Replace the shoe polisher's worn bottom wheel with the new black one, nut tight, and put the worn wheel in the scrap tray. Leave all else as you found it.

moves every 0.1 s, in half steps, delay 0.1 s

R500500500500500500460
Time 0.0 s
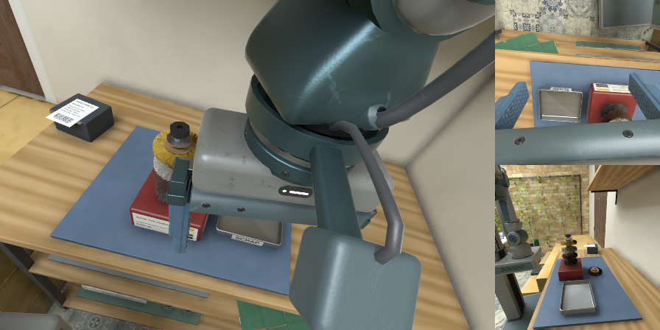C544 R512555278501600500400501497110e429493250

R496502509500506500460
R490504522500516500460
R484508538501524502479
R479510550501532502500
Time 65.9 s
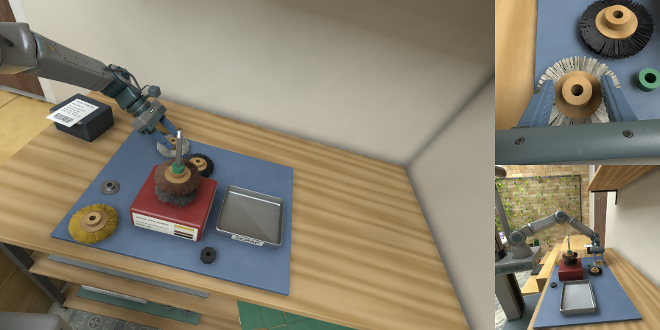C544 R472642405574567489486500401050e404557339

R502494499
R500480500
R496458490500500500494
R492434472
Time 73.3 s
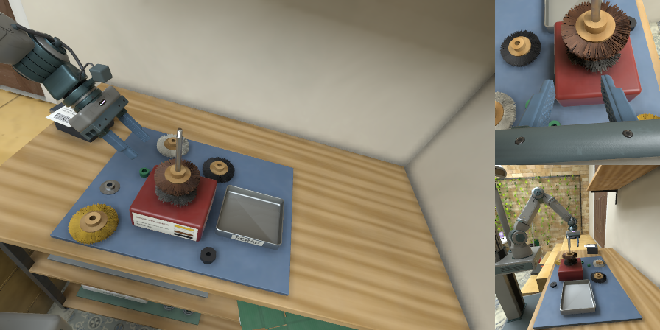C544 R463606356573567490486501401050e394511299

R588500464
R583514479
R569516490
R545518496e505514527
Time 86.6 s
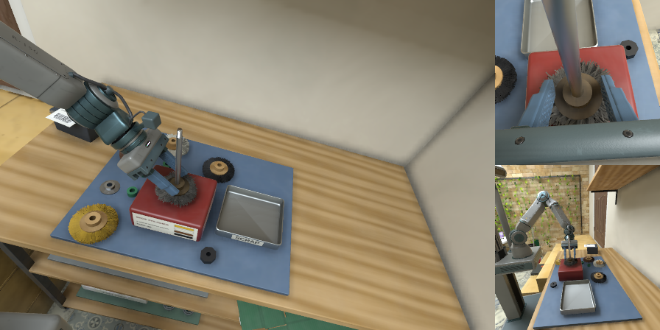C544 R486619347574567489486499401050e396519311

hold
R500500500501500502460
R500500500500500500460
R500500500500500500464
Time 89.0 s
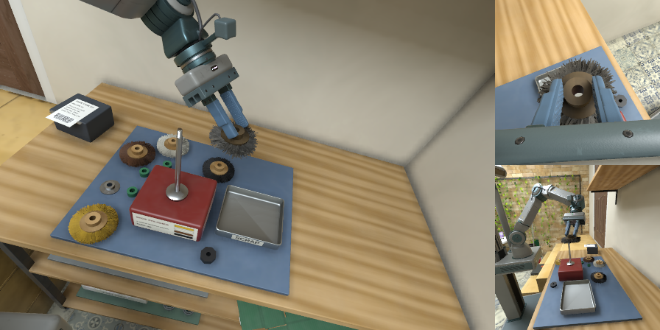C544 R514577347565567464452500412031e414511306

R569588504500518500500
R561592504502516499500
R554598504502514499500e549572559
R547602504500514500500e545576554
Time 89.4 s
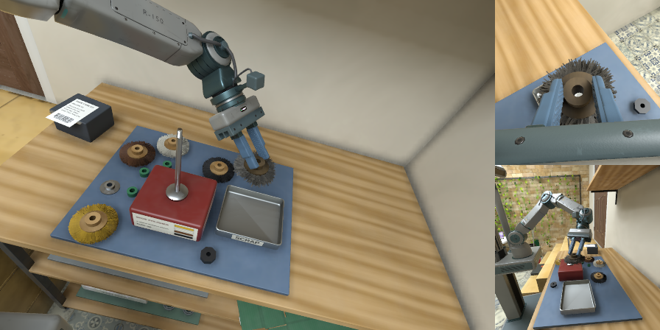C544 R529596348560567456441500419031e426525322

R541604505500512500500e546576547
R533604503500512500500e541574540
R523604502502510499500e537574536
R513592502502508499500e527564528
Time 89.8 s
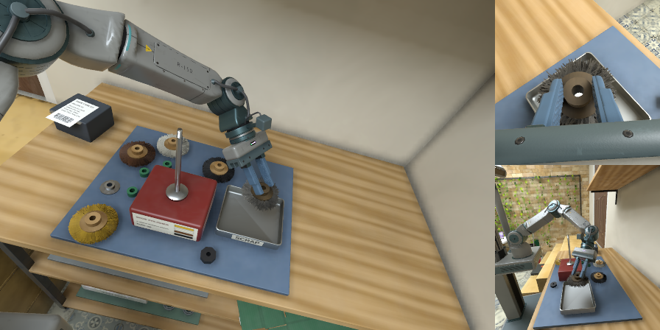C544 R537619349556567450434500425031e436542332

R506570501501506502500e518546517
R503540501
R500516500
hold
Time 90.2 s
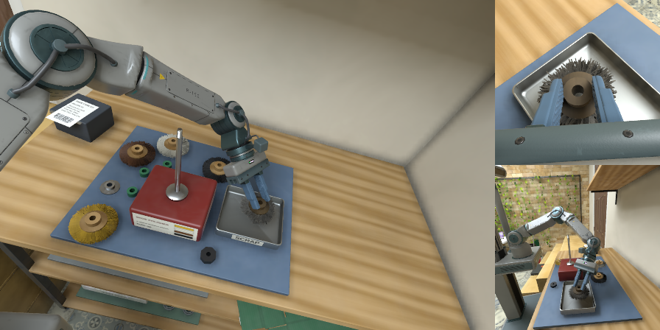C544 R538632349554567449431500428031e440552337

hold
hold
R500518500
R500538500
R500544500499500498500
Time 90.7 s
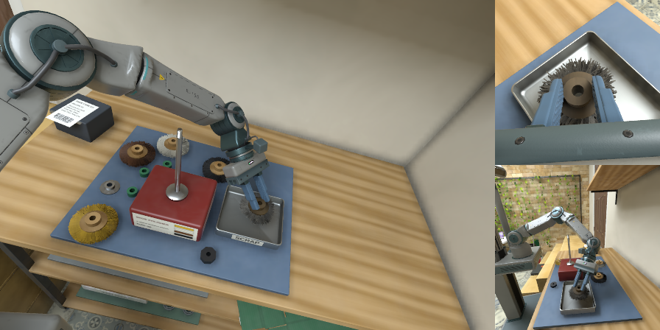C544 R538633349554567449431500427031e440553337

R500534500
R497520499
hold
hold
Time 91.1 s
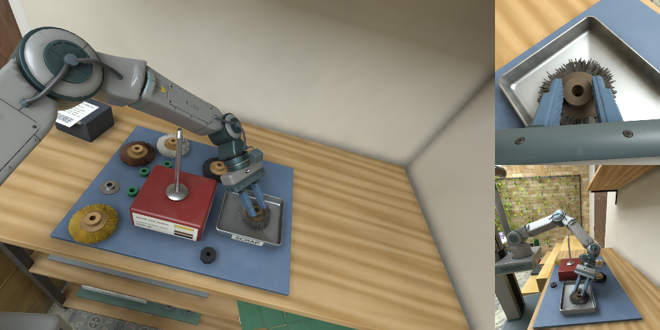C544 R538640349554567449431500427031e441558339

R500504500501500502519
hold
hold
hold
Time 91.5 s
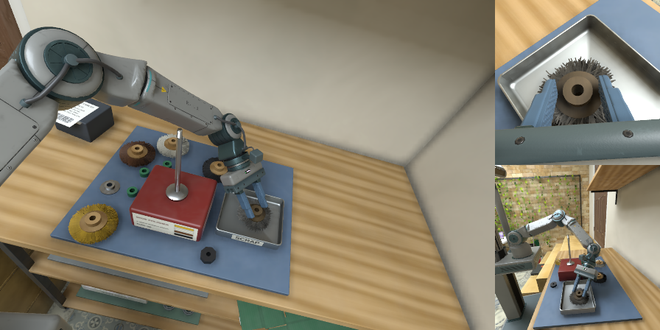C544 R538641349554567449431500427050e441558339

R500492500
R500480500
R490468511500494500500
R476460529500482500500
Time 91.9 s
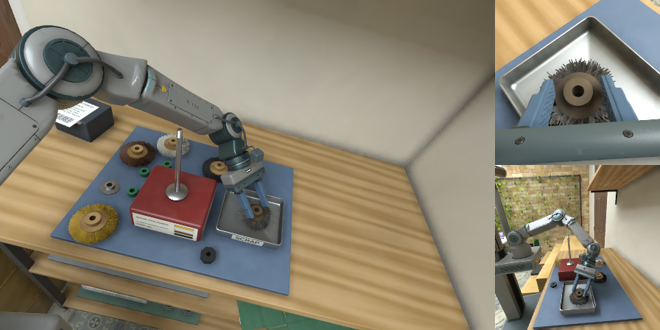C544 R538638349554567449431500427050e440555338

R462462556500474500500
R453472583500472500500
R446488599500472500500
R443500601500476500500e461520513
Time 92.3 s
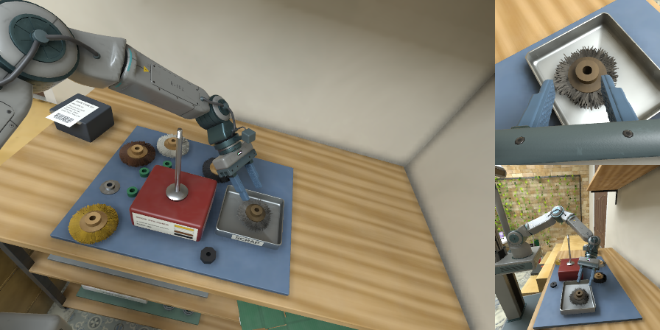C544 R530631363562567460446500416050e431551338

R438510593500482500500
R431522585500484500500
R435524566500488500500
R445522541500492500500
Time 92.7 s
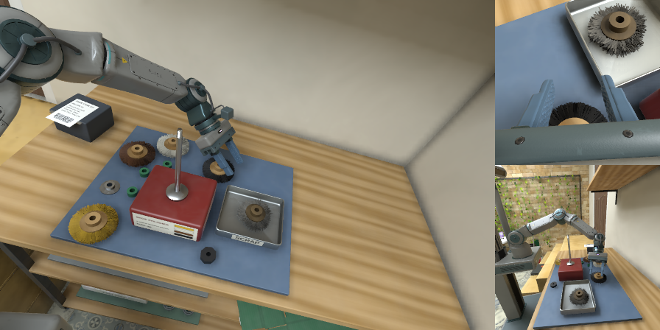C544 R518633380567567468457500410050e426556340

R466516521
R486508508500498500500
hold
hold
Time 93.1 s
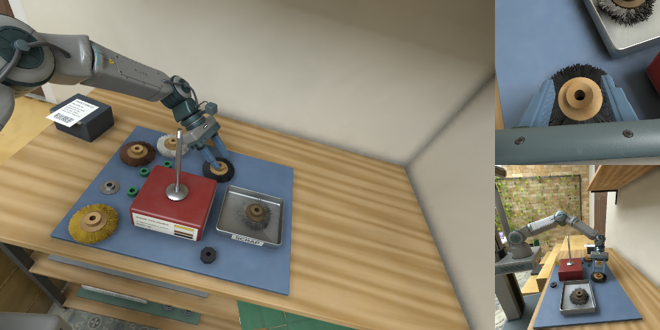C544 R510637387568567470460500408050e422559341

R499500498
R499508498
R501520497
R501524497
R501516497
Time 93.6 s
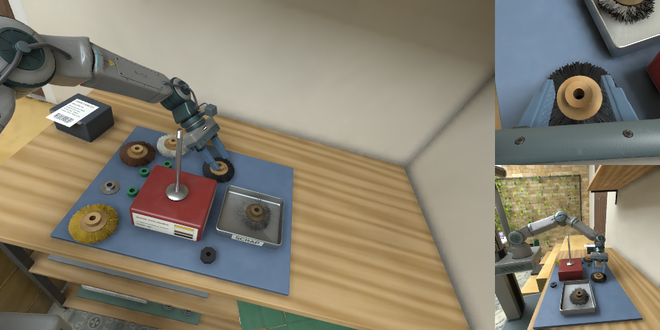C544 R510639386568567470460499408050e422560342

R499506498
hold
hold
R500500500502500499460
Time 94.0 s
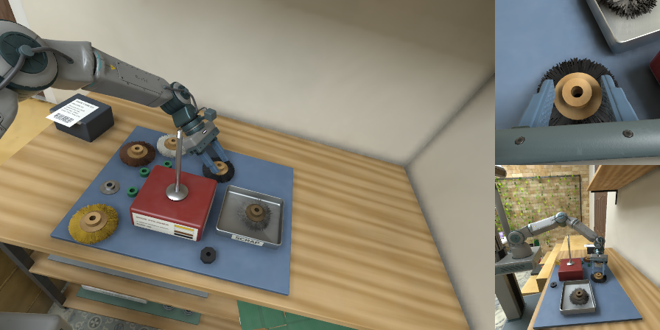C544 R510641386568567470460500408050e422561342

R500500500502500499460
R500500500500500500460
R500500500500500500490
R500500500500500500490
R500500500500500500490
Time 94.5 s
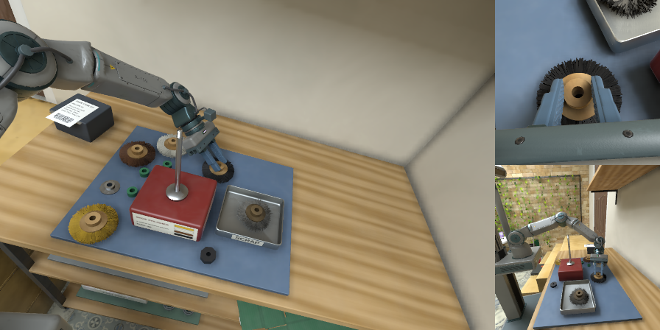C544 R510641386568567471460500408029e422561342

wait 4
R500486500
R500468500500498500500
R496440493500492500500
R491420485500486500500
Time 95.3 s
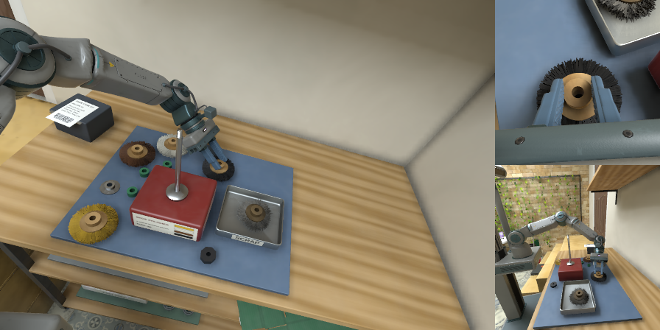C544 R510638386568567471461500408029e421559341

R485404479500484500500
R481402474500484500500e463414455
R481402469500488500500
R477402467500490500500
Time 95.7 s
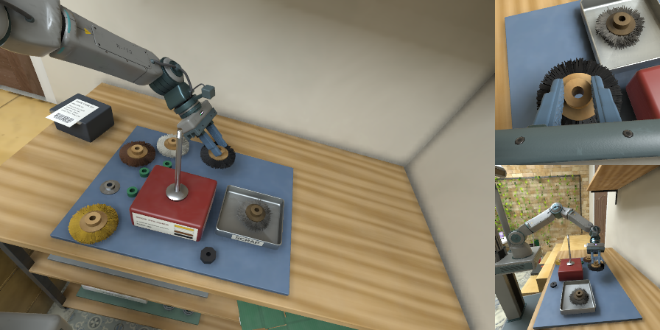C544 R506617381571567480473500404029e413537331

R477402467500492500500
R479404466499492498500
R479404466497494499500
R478404464498494501500
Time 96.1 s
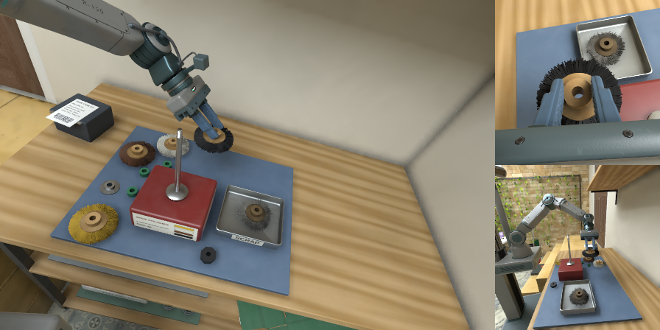C544 R502599375573567484478501402029e409525321

R478404464500494500500e486444431
R477406463
R476410461500496500500
R476414458
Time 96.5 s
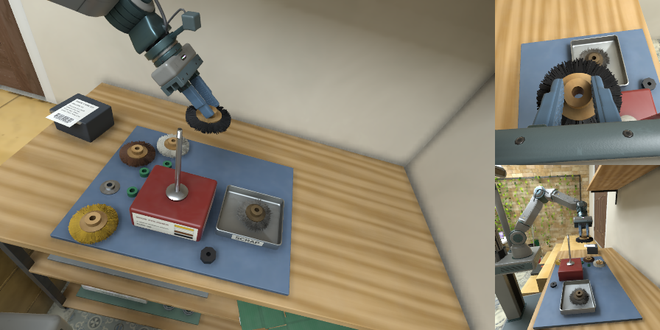C544 R497578367573567487482500402029e407512306

R478438453500498500500
R476468454
R475504448499498498500
R473528441
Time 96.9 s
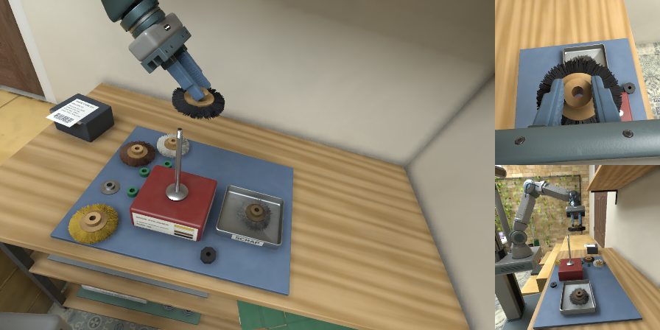C544 R492565358573567489484501401029e407503290

R475530448498498501500
R481518462
R490508480
R496504493500500500500
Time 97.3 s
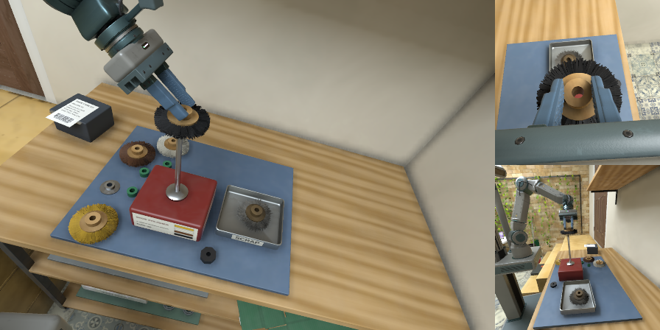C544 R487570347573567489486500401029e408498279

hold
hold
R500514500e487504510
R500530500
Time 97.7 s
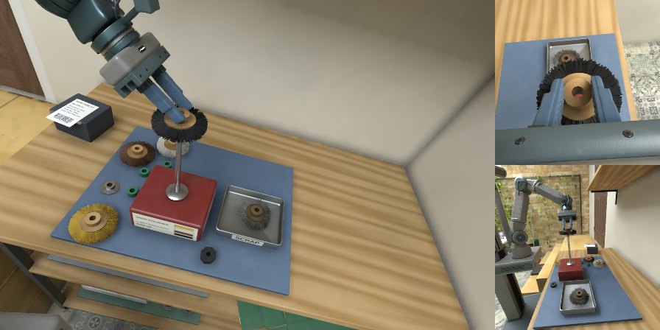C544 R487571346573567489486500401029e408498279

R498536501
R500532500
R500518500
hold
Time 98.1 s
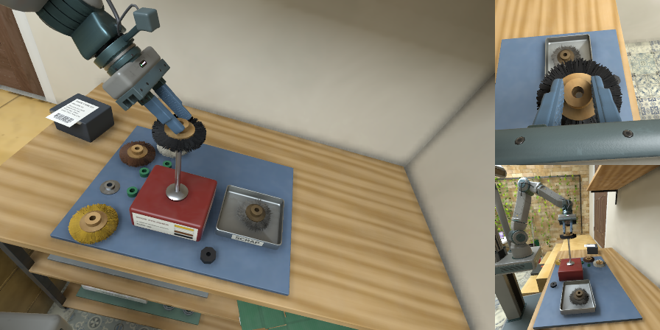C544 R487577347574567489486500401029e405500283

hold
R502526499
R500554500
R500576500
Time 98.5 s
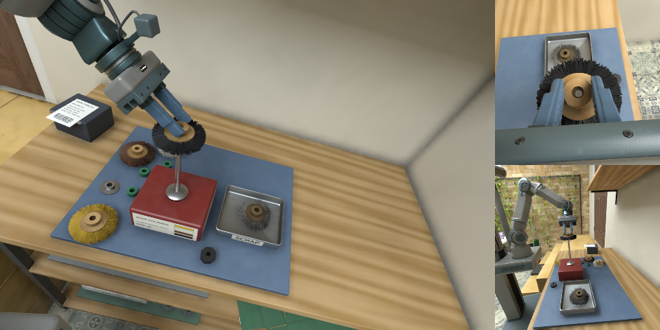C544 R487582346573567489486500401029e404502287

R499588498
R500596500
R498596501
R500594500e471552567
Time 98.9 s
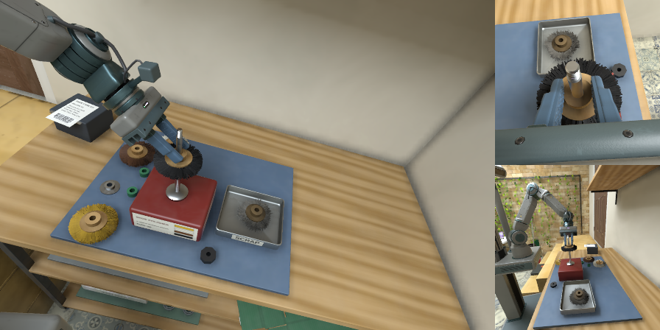C544 R487601347574567489486500401029e399510300

R499588498
R499570498
R500548500
R500524500
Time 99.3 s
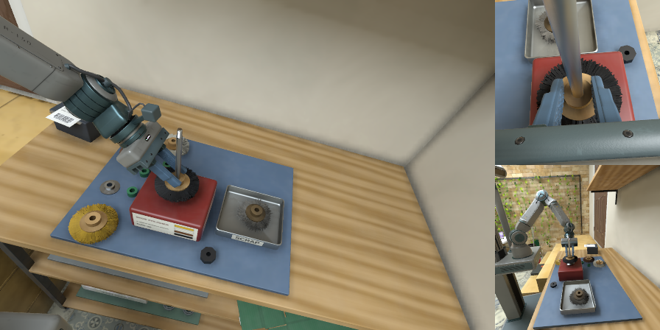C544 R487618347574567489486500401029e394519311

hold
hold
R500500500
R500500500500500500521
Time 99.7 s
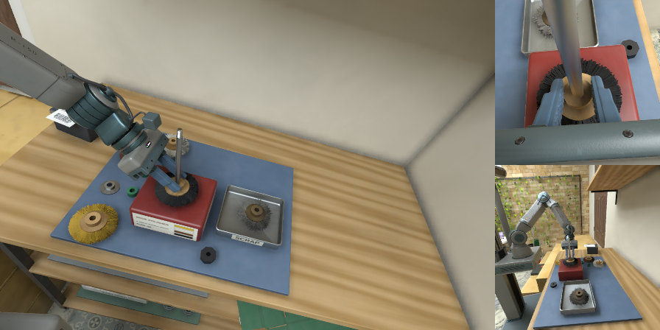C544 R486620347574567490486500401029e394520311

hold
hold
hold
R500498500
R500488500
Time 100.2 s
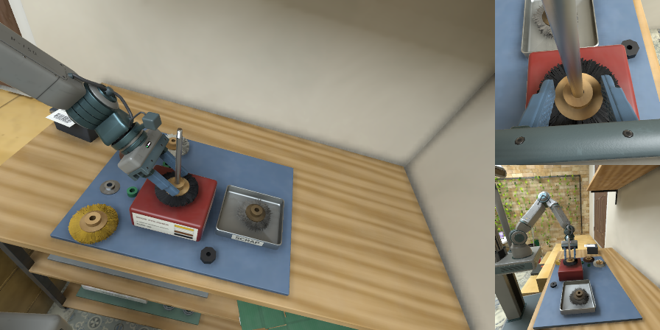C544 R486620347574567490486500401050e394520311

R498476501500500500494
R482472504
R461478510
R436486514
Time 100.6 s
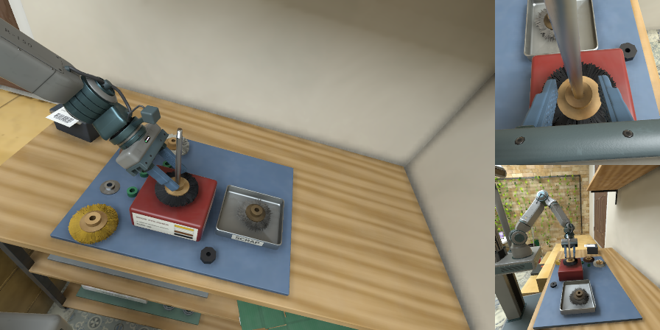C544 R485616347574567490486500401044e395517308

R419496517
R412516514
R416538512
R427558512e451540519
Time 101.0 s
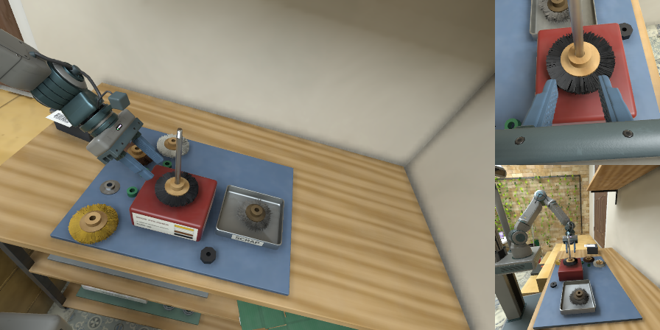C544 R469615350574567490486500401044e388516304

R441572515
R459584518
R477586519
R493578511
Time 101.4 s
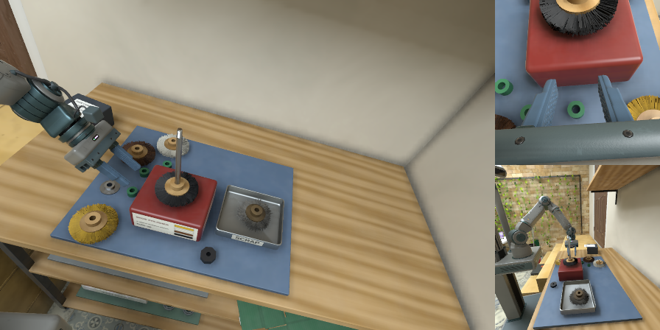C544 R456630354574567490486500401044e379527310

R503564505
R506546499
R503530498
R500514500
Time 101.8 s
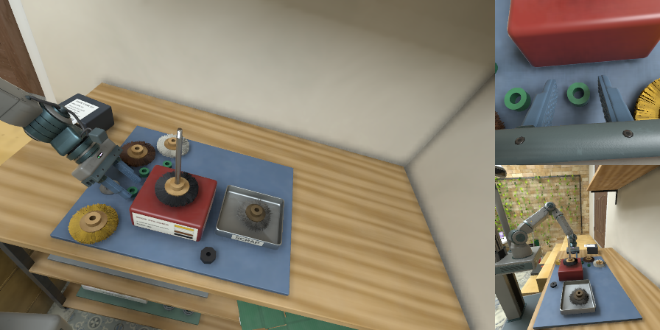C544 R456644355574567489486500401044e377537318

hold
hold
hold
R500500500500500500460
R500500500500502500460
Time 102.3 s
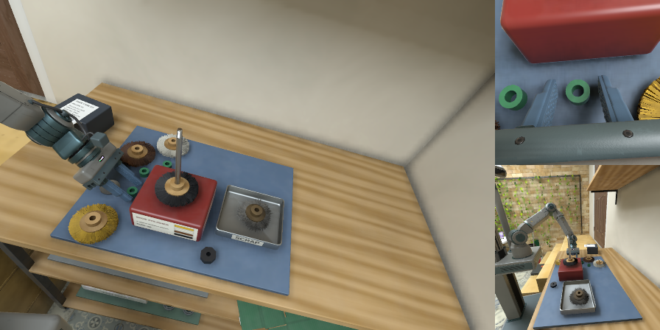C544 R456646355573567490486500401044e377538319

R500500500500502500460
R500500500500500500490
R500500500500498500490
R500500500500500500490
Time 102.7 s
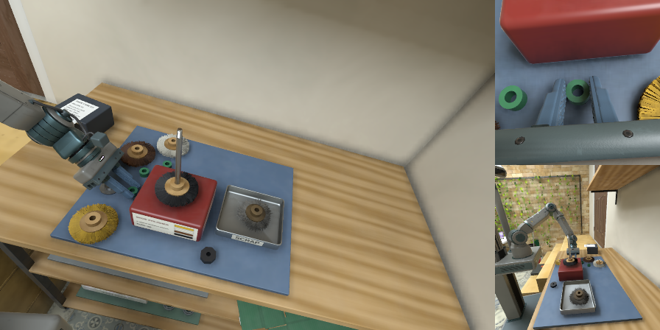C544 R456646355573567489486500401025e377538319

hold
hold
hold
hold
R500486500
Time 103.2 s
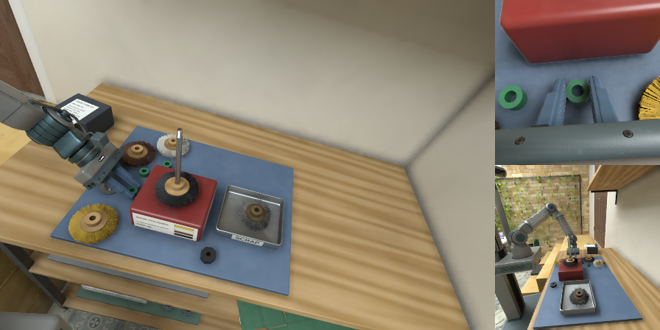C544 R456646355573567489485500401025e377539319

R500468500
R501440497
R502418496e510442456
R505404492
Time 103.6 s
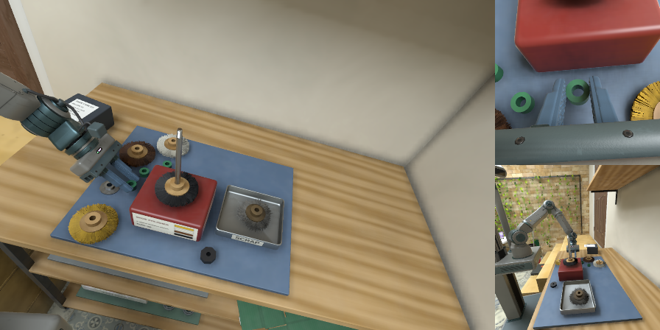C544 R456637355573567489485500401025e378533316

R505400490
R509398488
R510398486
R513398487
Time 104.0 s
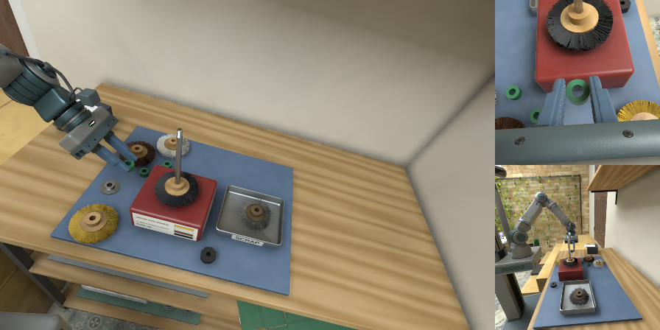C544 R457615353573567489485500401025e383518303

R516400488
R522402486e538454439
R528402488
R536404490
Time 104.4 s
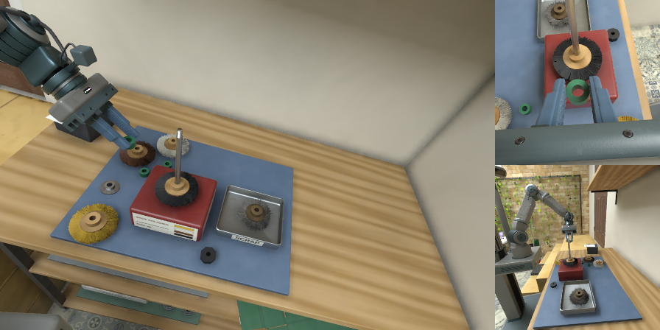C544 R461594350573567489485500401025e392506289

R544408491
R558418495
R569430497
R580458500
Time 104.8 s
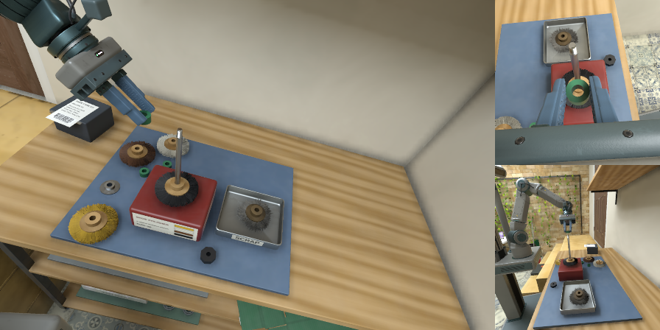C544 R471575348573567489485500401025e402499279

R580488500
R557512497e502506518
R531522493502498499500e496504512
R512516493
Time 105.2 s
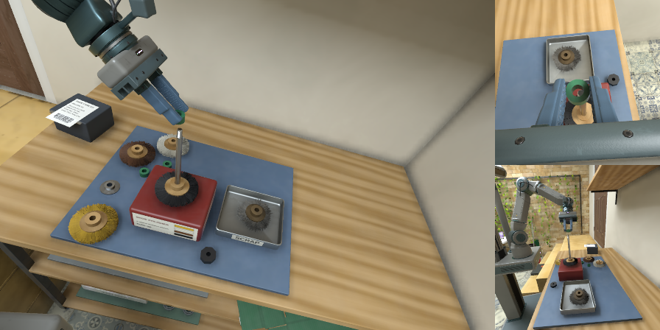C544 R486573347573567489485500401025e406499281

R502506496
hold
hold
R500516500
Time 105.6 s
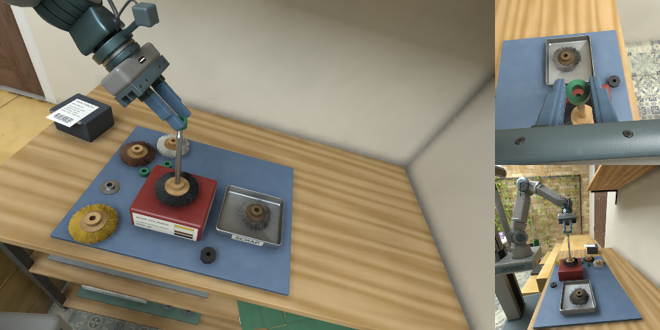C544 R486575346574567489486500401025e406499281

R500532500
R500538500
R498532501
R500518500
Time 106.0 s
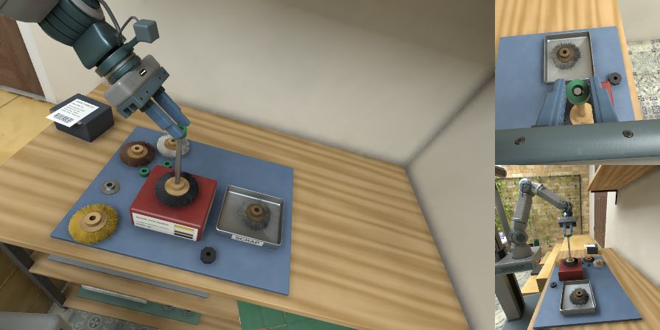C544 R486581346574567489485500401025e404501284

hold
hold
hold
R500528500
R500560500
